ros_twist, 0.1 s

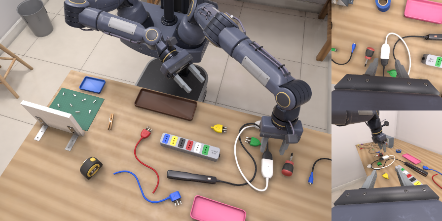R 466 301 173, 41 86 -31, 91 -41 7, 58. L 580 608 106, 28 10 -95, 18 -98 -5, 48. Camera 990 441 891, -46 -23 -86, -38 93 -5

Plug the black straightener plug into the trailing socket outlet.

right_twist: {linear: {x: 0.002, y: -0.004, z: 0.000}, angular: {x: 0.00, y: 0.00, z: 0.00}}
right_gripper: {position: 0.058}
left_twist: {linear: {x: -0.010, y: -0.007, z: 0.032}, angular: {x: 0.00, y: 0.00, z: 0.00}}
left_gripper: {position: 0.048}
